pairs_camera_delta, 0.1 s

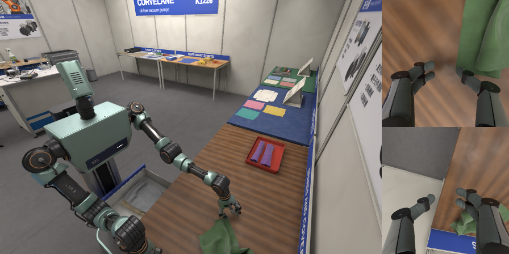R -136 541 634, 24 89 39, 26 -45 86, 40, tips 0 -29 146, 12 28 147, -12 28 147. L 215 467 908, 32 84 44, -92 38 -6, 40, tips 0 29 146, 12 -28 146, -12 -28 146. Base. Camera 1716, -2 -84 -55

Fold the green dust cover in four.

R: position x=+1 y=+0 z=+0 thumb thumb_x=+0 thumb_y=+0 thumb_z=+0 index index_x=+0 index_y=+0 index_z=+0 middle middle_x=+0 middle_y=+0 middle_z=+0 | L: position x=+1 y=+1 z=+6 rotation rx=+0.4 ry=+0.0 rz=+0.0 grip=+2 thumb thumb_x=+0 thumb_y=+2 thumb_z=+1 index index_x=+0 index_y=+0 index_z=+0 middle middle_x=+0 middle_y=+0 middle_z=+0 | base forward=+0 left=+0 turn_left=+0.0
